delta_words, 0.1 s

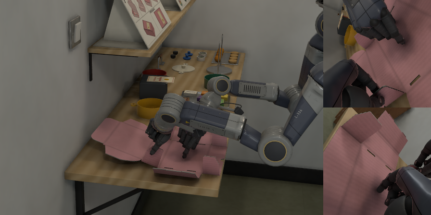R 112 783 1620, -25 96 12, -46 -1 -89, 39, tips 12 10 123, 14 84 125, 6 44 73, -10 41 64, -22 39 58. L -9 739 1526, -42 90 9, -22 0 -98, 0, tips 15 -44 123, 16 -55 125, 6 -45 64, -10 -41 58, -21 -40 52. Base. Camera 799, 1 36 93, 100 -2 0

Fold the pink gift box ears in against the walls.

R right 1 down 18 away 5 tipright 1 open 1t504500501i501499501m500500499r500500500l500500500 L right 22 up 1 near 4 tipright 1 open 1t507461475i510540472m500499499r499500500l500499499 B500500500
